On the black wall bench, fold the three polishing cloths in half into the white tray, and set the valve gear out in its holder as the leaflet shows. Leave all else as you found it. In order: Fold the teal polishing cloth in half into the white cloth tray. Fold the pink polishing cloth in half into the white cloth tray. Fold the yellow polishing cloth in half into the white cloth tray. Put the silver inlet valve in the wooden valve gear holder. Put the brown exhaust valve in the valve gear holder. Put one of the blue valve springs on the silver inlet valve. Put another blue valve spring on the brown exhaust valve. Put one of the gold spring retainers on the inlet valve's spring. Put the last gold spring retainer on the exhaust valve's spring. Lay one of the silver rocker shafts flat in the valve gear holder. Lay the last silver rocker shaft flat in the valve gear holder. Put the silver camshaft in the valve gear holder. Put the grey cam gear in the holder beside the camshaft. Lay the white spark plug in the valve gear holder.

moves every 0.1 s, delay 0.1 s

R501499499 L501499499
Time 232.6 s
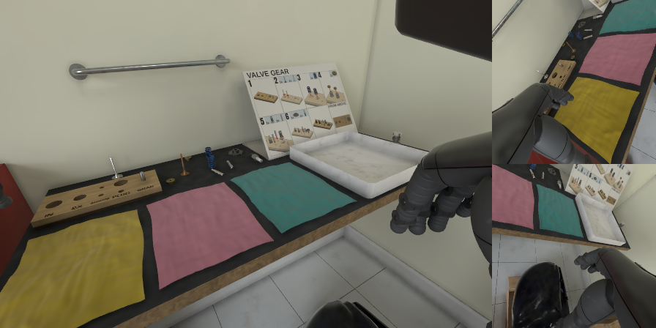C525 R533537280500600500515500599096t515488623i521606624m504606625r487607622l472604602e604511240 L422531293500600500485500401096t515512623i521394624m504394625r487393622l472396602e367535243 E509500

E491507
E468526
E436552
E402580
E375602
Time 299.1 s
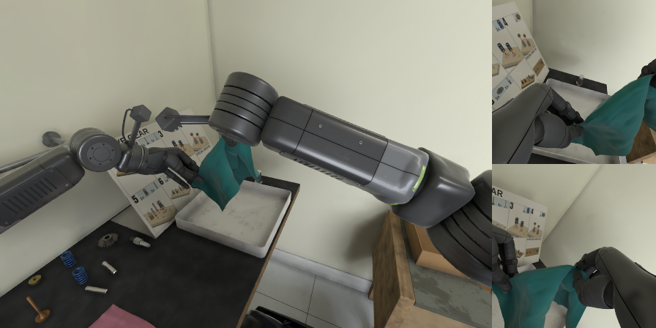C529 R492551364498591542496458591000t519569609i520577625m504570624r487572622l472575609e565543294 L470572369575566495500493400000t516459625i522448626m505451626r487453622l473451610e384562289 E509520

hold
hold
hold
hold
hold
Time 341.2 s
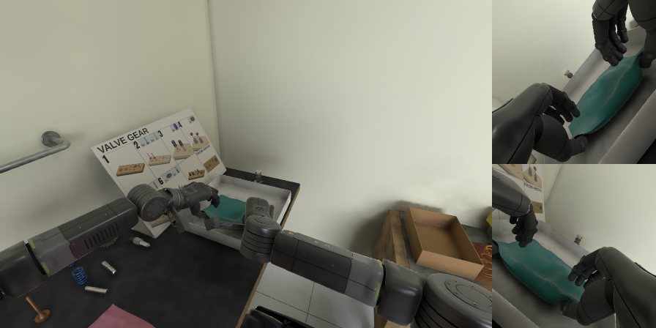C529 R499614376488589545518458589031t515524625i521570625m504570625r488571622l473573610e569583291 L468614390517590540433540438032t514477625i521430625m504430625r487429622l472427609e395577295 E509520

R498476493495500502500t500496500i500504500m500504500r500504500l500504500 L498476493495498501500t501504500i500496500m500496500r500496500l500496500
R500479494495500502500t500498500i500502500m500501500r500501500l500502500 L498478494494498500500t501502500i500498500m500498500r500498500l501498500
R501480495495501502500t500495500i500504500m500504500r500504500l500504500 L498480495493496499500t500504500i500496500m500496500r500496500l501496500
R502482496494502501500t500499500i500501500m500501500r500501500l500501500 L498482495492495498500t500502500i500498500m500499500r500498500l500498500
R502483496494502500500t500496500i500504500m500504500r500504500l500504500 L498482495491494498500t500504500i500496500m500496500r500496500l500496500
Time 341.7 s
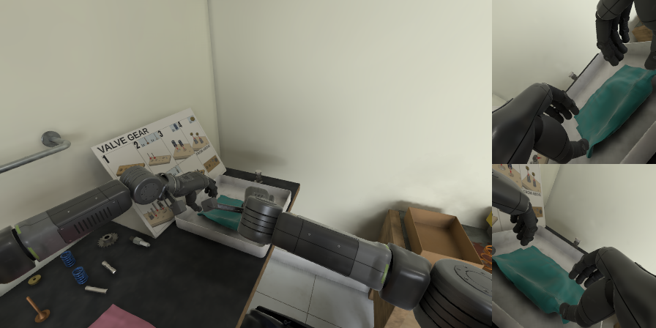C529 R499604373485591538520465592040t515519625i521574625m504574626r488575622l472577610e570577292 L467604388515594532434533432041t515481625i521425625m504425625r487425622l473423609e394571296 E509520

R503484495494502500500t500499500i500501500m500502500r500502500l500502500 L497484495491494498500t500502500i500498500m500498500r500498500l500498500
R503484495494501501500t500495500i500504500m500505500r500505500l500504500 L497483495492493498500t500504500i500496500m500496500r500496500l500496500
R503484495494501501500t501498500i500501500m500501500r500501500l500501500 L497484495492493498500t500502500i500498500m500499500r500498500l500499500
R503484496494502501500t501495500i500505500m500504500r500504500l500504500 L498483495492493498500t500504500i500496500m500497500r500496500l500497500
R502483495494502500500t500498500i500502500m500501500r500501500l500502500e495485503 L498484495491494497500t500502500i500498500r500498500
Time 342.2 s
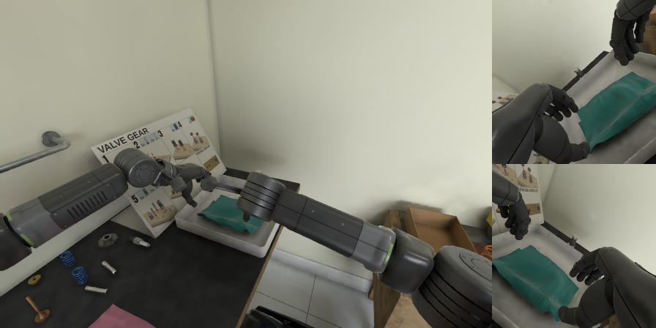C529 R500597371485595528523476594049t515515625i521578625m504579626r488580622l472581610e569572294 L465597385516597520444525421050t515485625i521420625m504421625r487420622l472418610e394566297 E509520

R502484495494501500500t500496500i500505500m500504500r500504500l500504500 L497483495491494497500t500504500i500497500m500496500r500497500l500496500
R503483495494501500500t500498500i500502500m500502500r500502500l500502500 L497484495491494498500t500502500m500498500l500498500
R503484496494502501500t500496500i500504500m500504500r500505500l500504500 L497484495491494498500t500504500i500496500m500496500r500496500l500497500
R503484496494502501500t500498500i500502500r500502500l501502500 L498485495492494498500i500498500m500498500r500498500
R503488496495502501500t500497500i500503500m500503500r500503500l501502499 L497487496493494498500t500503500i500497500m500497500r500497500l500498500
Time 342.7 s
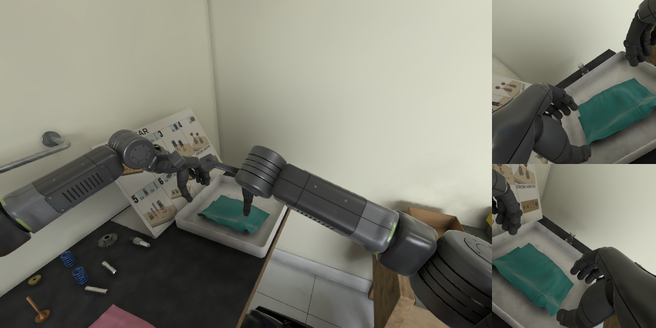C529 R500589369485597519526486596058t515510625i521583625m504583626r487584622l472587610e567566295 L463590383519598506454514413058t515489625i521416625m504417625r487416622l472413610e395562299 E509520

R502490496497501500500 L499490496495496499500
R501494497498500500500 L500493498497498499500i500499500
hold
hold
hold
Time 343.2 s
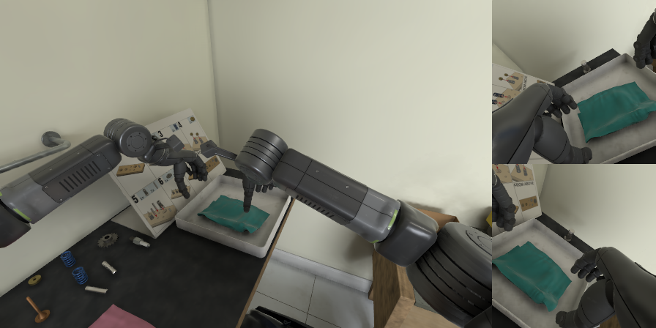C529 R501586367485598513527491596063t515508625i521586625m504586626r487586622l473589609e566563295 L462586382521598500459508409063t515492625i521414625m504414625r487413622l472411609e396560299 E509520

R503498497500498500500 L502502502502500500500
R506498494500496500500 L504506506503500500500
R511498490500494500500 L507512512505501500500
R513498488499492500500 L510515516507501500500
R514498487498490500500 L510517518508501500500e509508506
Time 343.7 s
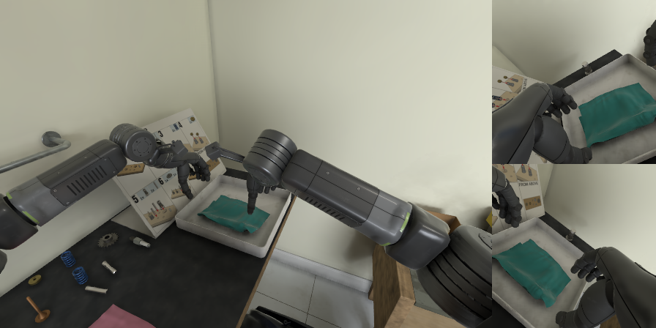C529 R503586365484598512522491597063t515508625i521586625m504586626r487586622l473589609e569564295 L464589385521598504458513410063t515492625i521414625m504414625r487413622l472411609e397561300 E509520

R514498487498490500500 L510517519508500500500
R514498487499490500500 L509517519508500500500
R514497487499490500500 L510517518508501499500
R514498487498490500500e520501492 L510517518508501499500
R514498486498490501500e520500492 L510517518508501499500
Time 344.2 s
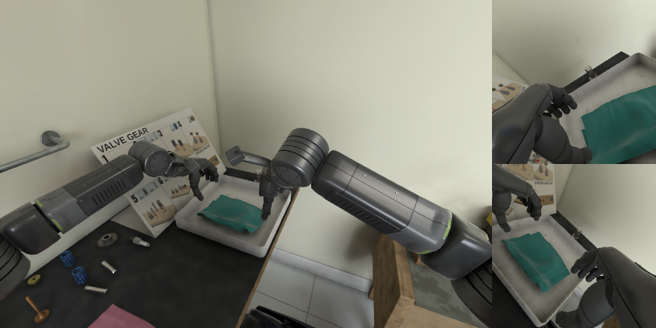C529 R509585359483598507504494600063t515508625i521586625m504586626r487586622l473589609e579566291 L469598395522596516457525413063t515492625i521414625m504414625r487413622l472411609e402566302 E509520

R514498486498490501500 L510516516507501500500
R515499485499490500500 L508516514506500500500
R517498484499490500500 L506513510505500500500
R519499482498490500500 L504513506
R520500481498489500500 L502510502502500500500
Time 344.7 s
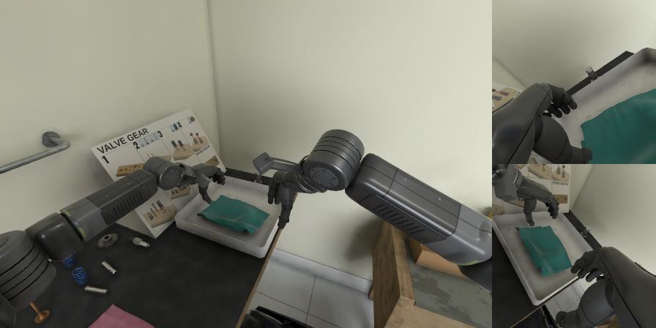C529 R517585352482598501487496599063t515508625i521586625m504586626r487586622l473589609e590567287 L473607403523594525457533416063t515492625i521414625m504414625r487413622l472411609e408572305 E509520

R521501480498489500500 L501509500
R522501480499489500500 L501510499
R521501480499490500500 L500509499
R518500483499492500500 L500507499
R513499487498494500500 L500505499
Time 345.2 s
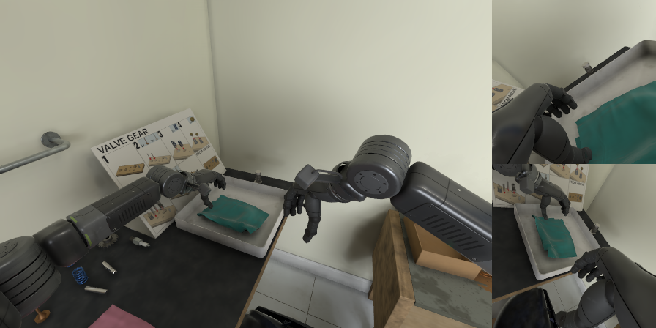C529 R526586342482598496470499595063t515508625i521586625m504586626r487586622l473589609e601570280 L473612404523594527457534417063t515492625i521414625m504414625r487413622l472411609e409575305 E509520

R507500493
hold
hold
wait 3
L500500498
hold
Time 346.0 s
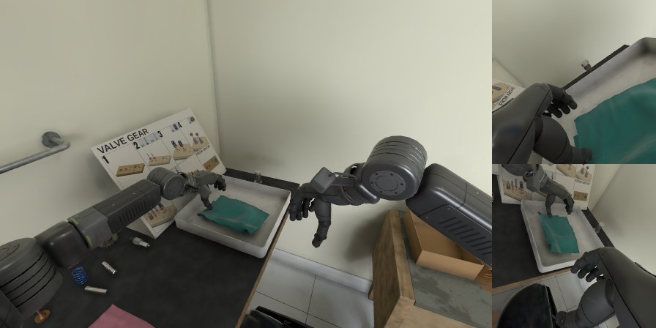C529 R529586340482598493466500594063t515508625i521586625m504586626r487586622l473589609e604571277 L473613404523594527457534417063t515492625i521414625m504414625r487413622l472411609e409575305 E509520

L501501499
L501501499
L501502499
L500501498
L500500499
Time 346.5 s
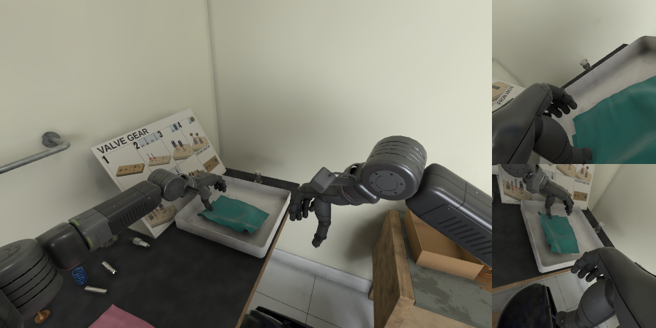C529 R529586340482598494466500594063t515508625i521586625m504586626r487586622l473589609e604571277 L473615404523594527457534417063t515492625i521414625m504414625r487413622l472411609e409576305 E509520

L500500499
L501501499
L501501498
L500501498
L500501498
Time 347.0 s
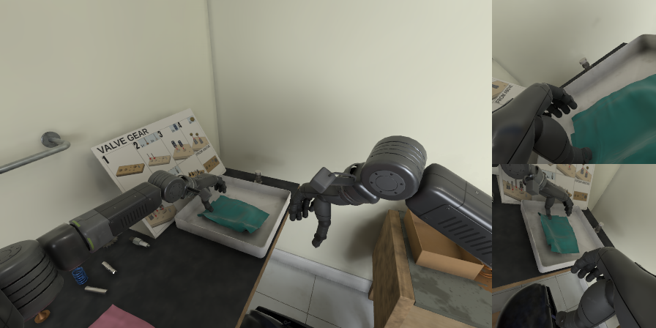C529 R529586340482598494466500594063t515508625i521586625m504586626r487586622l473589609e604571277 L473616404523594527457534417063t515492625i521414625m504414625r487413622l472411609e410577305 E509520

L500501499
L500502499499500499500
L500499499500500500500
Lt501501499
hold
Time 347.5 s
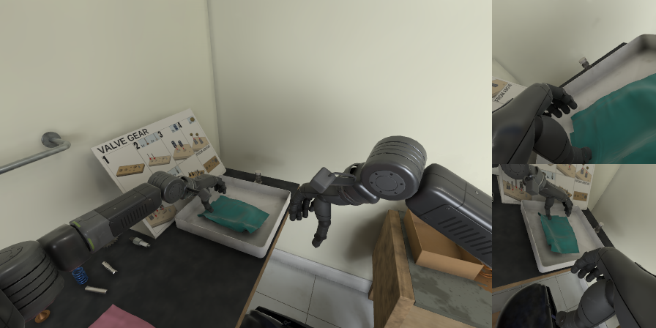C529 R529586340482598494466500594063t515508625i521586625m504586626r487586622l473589609e604571277 L473616404523594526457534416063t515492625i521414625m504414625r487413622l472411609e410577305 E509520

Lt501502500
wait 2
L500499498
L500499497
L499499495
L498499494t500502500
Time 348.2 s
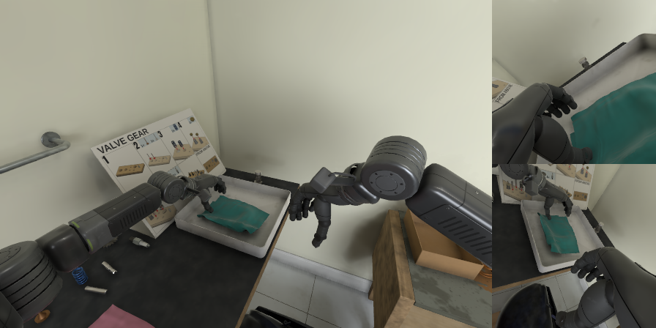C529 R529586340482598494466500594063t515508625i521586625m504586626r487586622l473589609e604571277 L472616404523594527457534417064t515493624i521414625m504414625r487413622l472411609e409577304 E509520

L497499494
L497499494
L497499494t499501500
L498499494
L498499494
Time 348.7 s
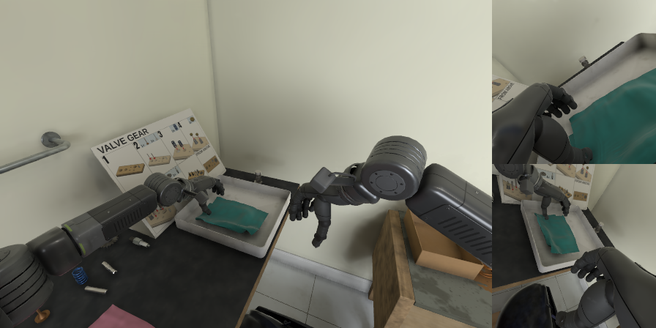C529 R529586340482598494466500594063t515508625i521586625m504586626r487586622l473589609e604571277 L471616401523594527457534416064t515493624i521414625m504414625r487413622l472411609e406577303 E509520

L498499494
L498499494
L498499495
L498499495
L498499494
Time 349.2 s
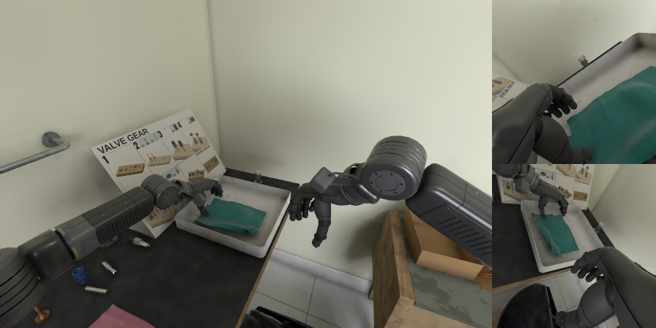C529 R529586340482598494466500594063t515508625i521586625m504586626r487586622l473589609e604571277 L470616399523594527457534416064t515492624i521414625m504414625r487413622l472411609e404577302 E509520

L498499495t500502500
L498499496
hold
hold
hold
L501494500
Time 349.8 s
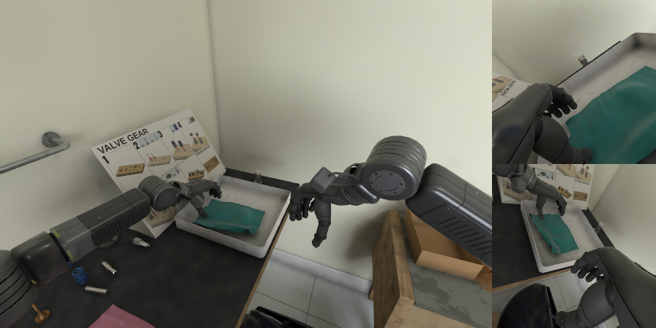C529 R529586340482598494466500594063t515508625i521586625m504586626r487586622l473589609e604571277 L469616398523594527457534416064t515493624i521414625m504414625r487413622l472411609e402577301 E509520

L502489501t501502499
L503484505500500499500t501501500
L504484509501500499500t500499500
L506489515502500498500
L507495519504500498500
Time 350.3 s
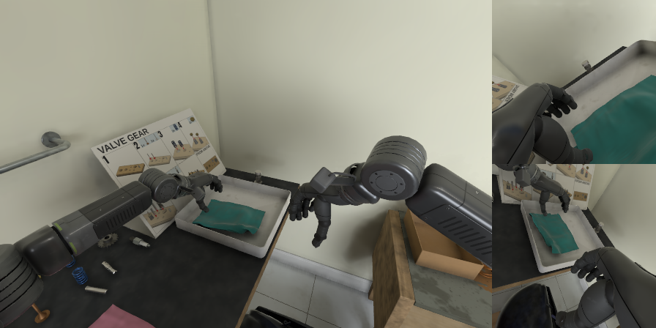C529 R529586340482598494466500594063t515508625i521586625m504586626r487586622l473589609e604571277 L470611400524593527457535417065t515494624i521414625m504414625r487413622l472411609e404576302 E509520

L508498521504500498500
L508499522504500498500
L508498522504500498500
L508499521505500498500
L507502518504500498500
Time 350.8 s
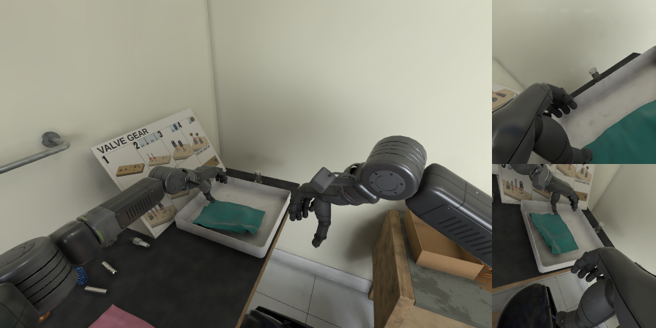C529 R529586340482598494466500594063t515508625i521586625m504586626r487586622l473589609e604571277 L474610412527591532458542419064t515493624i521414625m504414625r487413622l472411609e414577306 E509520

L505506514503500498500
L503509508502500499500
L501510502
L500507499
hold
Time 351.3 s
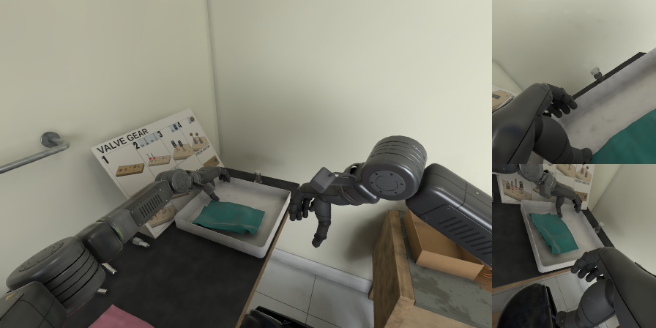C529 R529586340482598494466500594063t515508625i521586625m504586626r487586622l473589609e604571277 L476615417529589536459545421064t515493624i521414625m504414625r487413622l472411609e423579309 E509520

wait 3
L501499498
L501500498
L500501498
L500501498
L500498498
hold
L500498499
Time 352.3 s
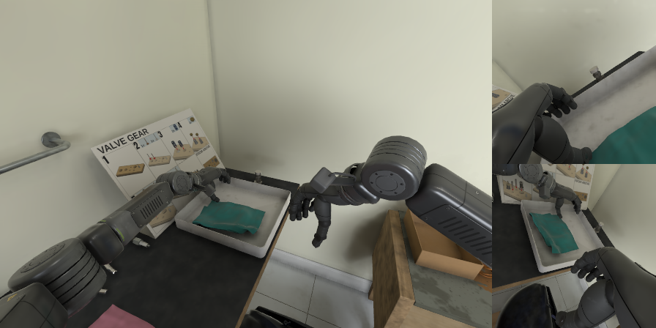C529 R529586340482598494466500594063t515508625i521586625m504586626r487586622l473589609e604571277 L476615417529589536459545421063t515492624i521414625m504414625r487413622l472411609e424580309 E509520

hold
hold
hold
L500499497
L499499496
L498499495
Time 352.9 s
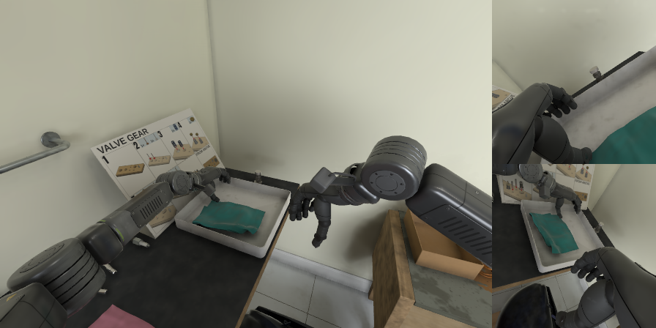C529 R529586340482598493466500594063t515508625i521586625m504586626r487586622l473589609e604571277 L476615417529589536459545421064t515492624i521414625m504414625r487413622l472411609e423580309 E509520

L498499494
L498499494
L498499493
L498498493
L498498493
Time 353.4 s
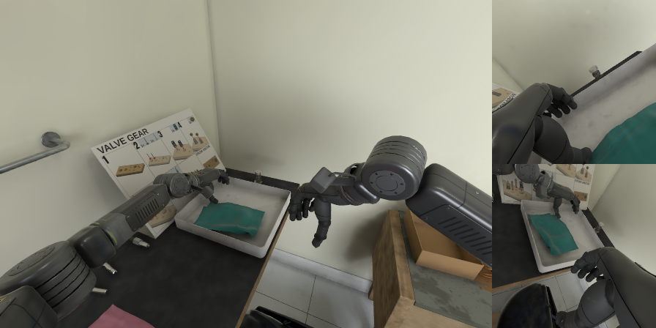C529 R529586340482598494466500594063t515508625i521586625m504586626r487586622l473589609e604571277 L475615415529589536459545421064t515492624i521414625m504414625r487413622l472411609e420580307 E509520

L498498494
L498499494
L498499494
L497499494
L498498493
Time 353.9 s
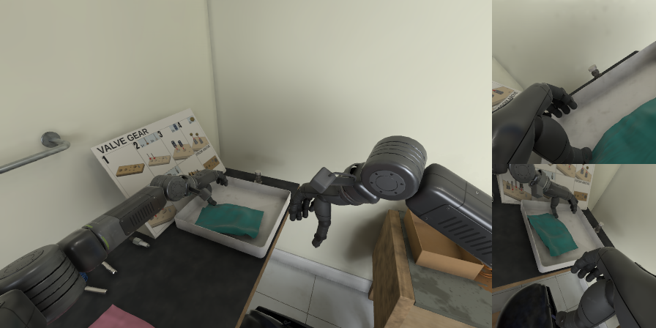C529 R529586340482598494466500594063t515508625i521586625m504586626r487586622l473589609e604571277 L474615412529589536459545421063t515492624i521414625m504414625r487413622l472411609e416581306 E509520

L498498493
hold
L499499496
hold
hold
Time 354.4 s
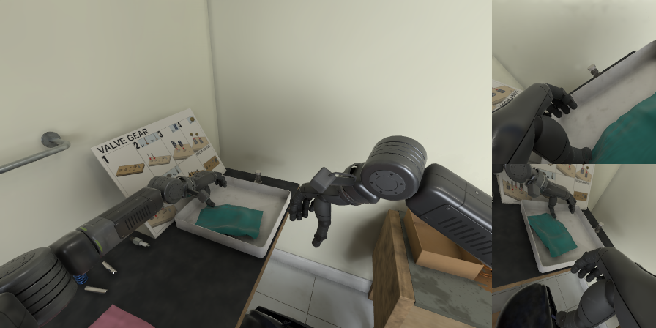C529 R529586340482598493466500594063t515508625i521586625m504586626r487586622l473589609e604571277 L473615410529589536459545421063t515492624i521414625m504414625r487413622l472411609e413581305 E509520

hold
L500494499
L500489499
L500482498
L500479497500500501500
L499479494499500501500
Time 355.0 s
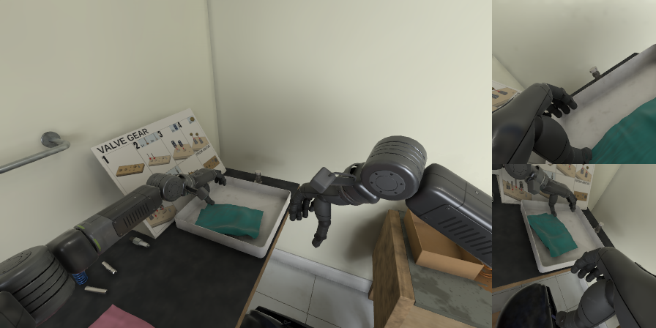C529 R529586340482598493466500594063t515508625i521586625m504586626r487586622l473589609e604571277 L473612410529589536459545421064t515493624i521414625m504414625r487413622l472411609e412580305 E509520

L497484490497499502500
L496489485496499503500
L495492481495500503500
L494494478494500504500
L493495479493500504500e487490495
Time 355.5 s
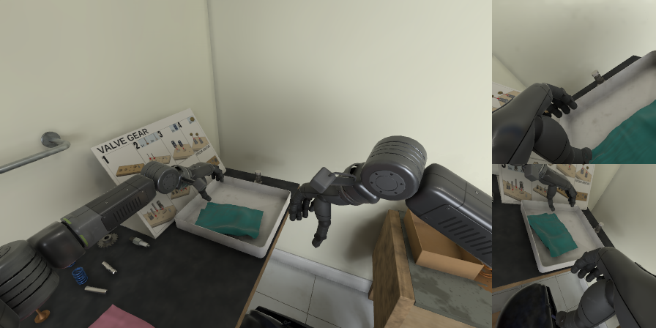C529 R529586340482598493466500594063t515508625i521586625m504586626r487586622l473589609e604571277 L471605405526591532458540418064t515493624i521414625m504414625r487413622l472411609e407576304 E509520

L495496482494500503500
L496496487496500502500
L499498492
hold
hold
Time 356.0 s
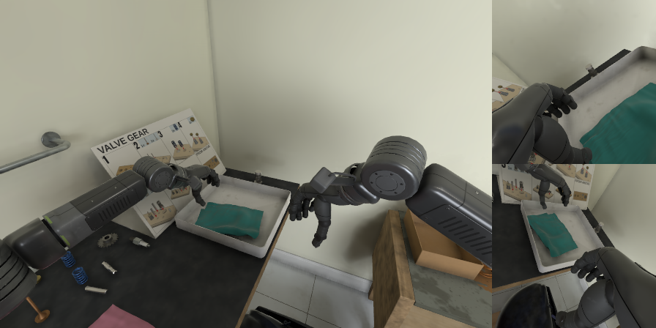C529 R529586340482598494466500594063t515508625i521586625m504586626r487586622l473589609e604571277 L468604398521595524457531415064t515493624i521414625m504414625r487413622l472411609e402573302 E509520

hold
L500499500500502500500
L499500502501503500500
L499503504503505500500
L498504505504507500500
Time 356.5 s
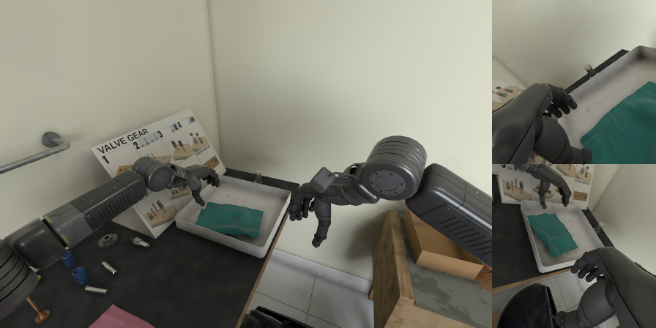C529 R529586340482598494466500594063t515508625i521586625m504586626r487586622l473589609e604571277 L468605398522595524454532417064t515493624i521414625m504414625r487413622l472411609e402573302 E509520

L498505506504508500500
L497504506504508500500
L498505506504508500500
L498504506504508500500
L498505506504508500500
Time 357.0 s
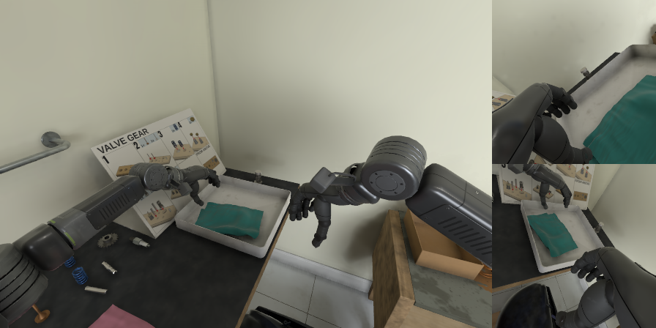C529 R529586340482598494466500594063t515508625i521586625m504586626r487586622l473589609e604571277 L467607402525593527444537426064t515493624i521414625m504414625r487413622l472411609e405576302 E509520

L498505506504507500500
L499509504503505500500
L499514501502503500500
L500514499
L500511499
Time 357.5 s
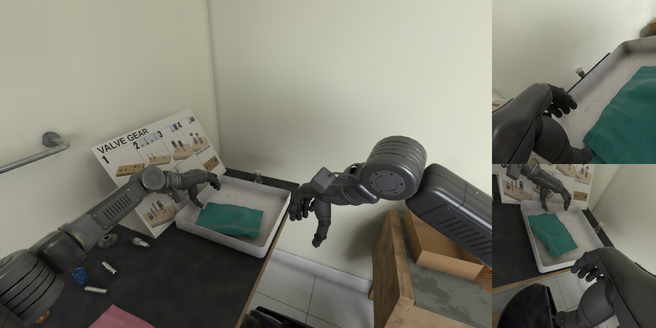C529 R529586340482598494466500594063t515508625i521586625m504586626r487586622l473589609e604571277 L466613404528591529437541433064t515493624i521414625m504414625r487413622l472411609e409580303 E509520

hold
L500501499
hold
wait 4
L501500499
L501501499
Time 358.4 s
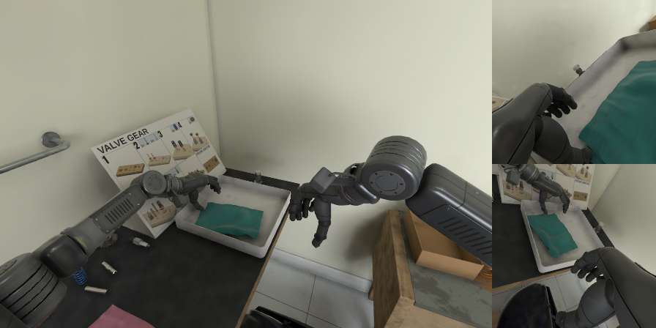C529 R529586340482598494466500594063t515508625i521586625m504586626r487586622l473589609e604571277 L466615404528591529437541433064t515493624i521414625m504414625r487413622l472411609e409582303 E509520

L500502499500500501500
L500498499500500500500
L500498499500500500500
hold
hold
hold
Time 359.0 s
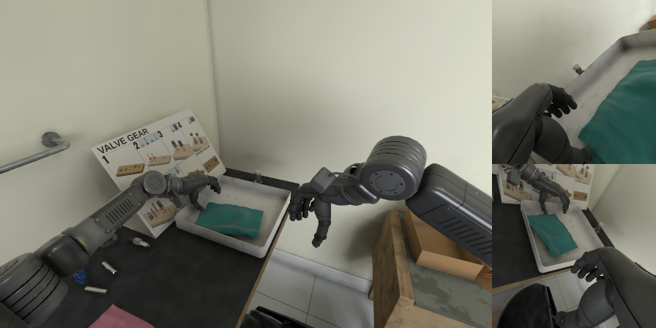C529 R529586340482598493466500594063t515508625i521586625m504586626r487586622l473589609e604571277 L466616405528591529437540433064t515492624i521414625m504414625r487413622l472411609e410582303 E509520

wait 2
L501499499
L502499501
L504499503
L505499505
L506499505
L506499505
L506499505
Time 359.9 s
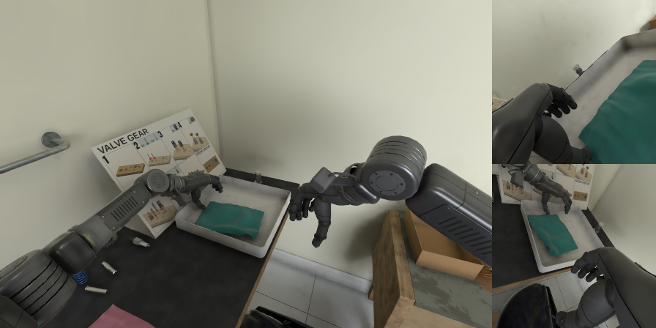C529 R529586340482598494466500594063t515508625i521586625m504586626r487586622l473589609e604571277 L468616407528592529437540433064t515492624i521414625m504414625r487413622l472411609e413582305 E509520

L506499506
L505499506
L505499505
L504499505
L505499505t501501500
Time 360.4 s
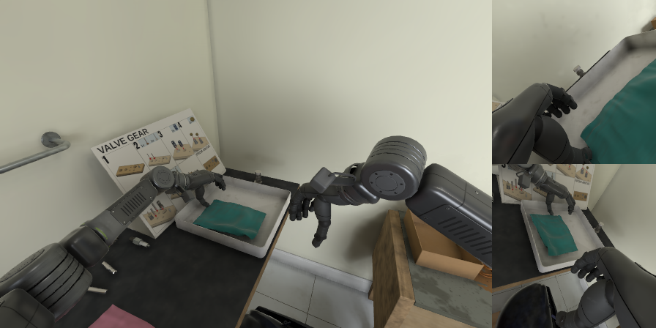C529 R529586340482598494466500594063t515508625i521586625m504586626r487586622l473589609e604571277 L470616410528592529437540433064t515492624i521414625m504414625r487413622l472411609e418581307 E509520

L505499506
L505499505
L505499505
L505499505
L504499504
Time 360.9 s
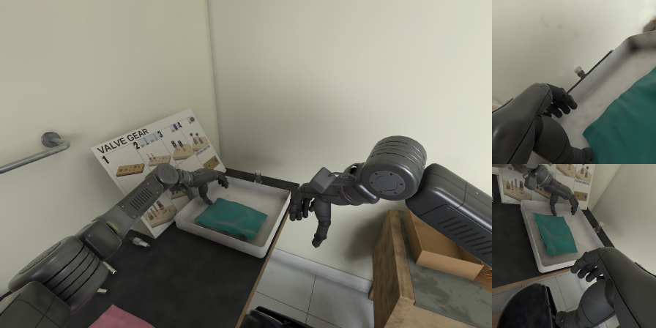C529 R529586340482598494466500594063t515508625i521586625m504586626r487586622l473589609e604571277 L472616413528592529437540433064t515493624i521414625m504414625r487413622l472411609e425579309 E509520

L503499502
L502499500
Lt499500500
hold
hold
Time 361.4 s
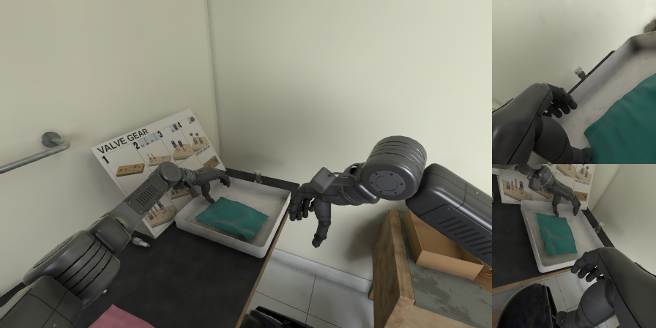C529 R529586340482598494466500594063t515508625i521586625m504586626r487586622l473589609e604571277 L474616415528592529437540433064t515493624i521414625m504414625r487413622l472411609e429578310 E509520

L500491498
L499482496
L498469495
L498462493
L498461488499498500500
L499467482498496500500e470487494
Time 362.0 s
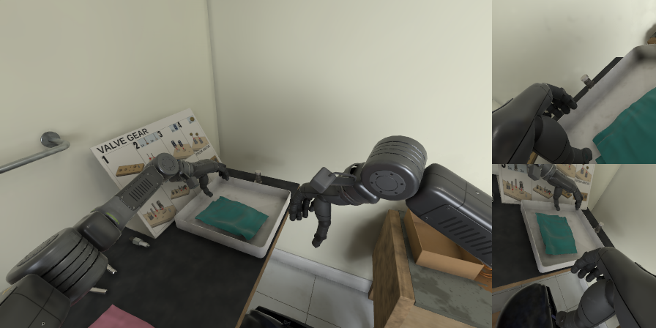C529 R529586340482598493466500594063t515508625i521586625m504586626r487586622l473589609e604571277 L473606414528591529437541433064t515493624i521414625m504414625r487413622l472411609e424575310 E509520

L501476473496492500500
L502483466494489499500
R499499498 L504487461493487498500
R499499498 L504488459493487498500
L505488459493487498500
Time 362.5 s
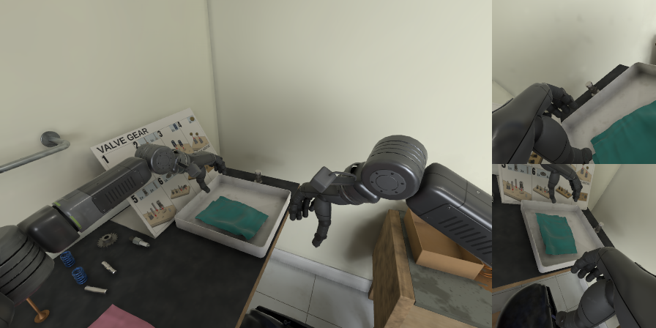C529 R529586340482598494466500594063t515508625i521586625m504586626r487586622l473589609e604571277 L473595400524593527448536422064t515493624i521414625m504414625r487413622l472411609e406569304 E509520

R500499499 L505488460493487498500
R500499499500499500500 L505489460493486499500
L504489460493486499500
L504489461493487499500
R499499498 L505489461492487498500e495491497
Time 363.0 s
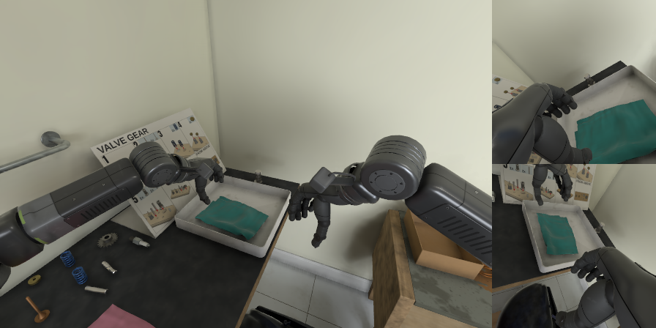C529 R528586340482598493465500594063t515508625i521586625m504586626r487586622l473589609e604571277 L475590381520595522468527409064t515493624i521414625m504414625r487413622l472411609e396566299 E509520

L507491460492488498500
L508493461493488499500
L510495461493488500500
L513496461494489499500
L515497460494489499500
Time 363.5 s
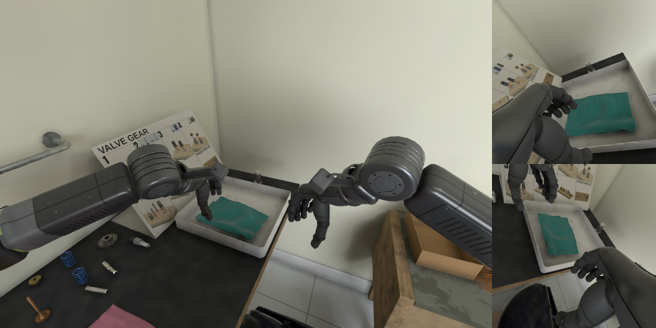C529 R528586340482598493465500594063t515508625i521586625m504586626r487586622l473589609e604571278 L477587362519597515489517402064t515493624i521414625m504414625r487413622l472411609e395563299 E509520

L515498460494489499500e513494509
L515498461494490500500e517492511
L516499461494490499500e518494511
L516499461494490499500e521496512
L515499462494490499500e522494512
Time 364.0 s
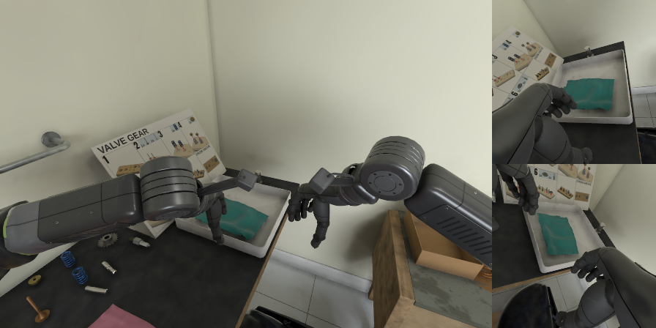C529 R528586340482598493465500594063t515508625i521586625m504586626r487586622l473589609e604571278 L484586342518598509508508401064t515493624i521414625m504414625r487413622l472411609e401560303 E509520

L512499467494491500500e519491511
L509499476496493500500e514486507
L505498487e507488503
L501499494499499500500
L500500498
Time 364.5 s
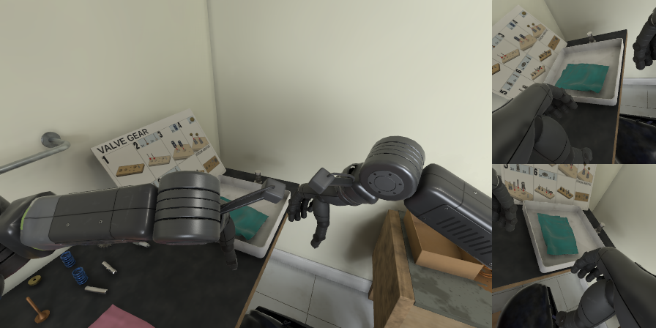C529 R528586340482598493465500594063t515508625i521586625m504586626r487586622l473589609e603571278 L489586329518598505522501402064t515493624i521414625m504414625r487413622l472411609e409555307 E509520

hold
hold
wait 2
R499498499
hold
hold
